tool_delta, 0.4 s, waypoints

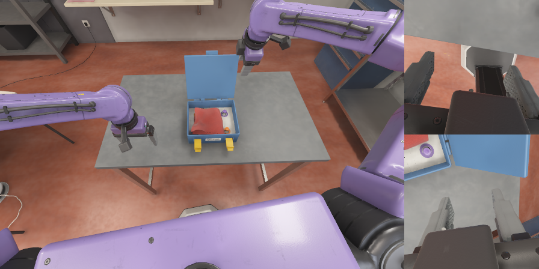R 155 381 518, 0 93 36, -3 -36 93, 52. L -223 513 268, 0 100 0, 100 0 3, 94. Base. Head -10 60. Camera 676, 0 87 50, 100 0 0

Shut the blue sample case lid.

R588573513499501500500 L500500500500500500500
